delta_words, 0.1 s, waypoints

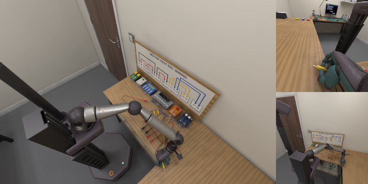R 104 1033 114, 6 87 -49, -99 -1 -14, 2, tips 18 34 106, 20 57 109, 6 45 63, -11 43 56, -22 42 51. Base. Camera 1862, -6 80 60, 100 7 0

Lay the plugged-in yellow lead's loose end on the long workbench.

R right 2 down 9 away 1 tipaway 0 close 2t501502499i500494497m500500501r500499501l500499501 B500500500
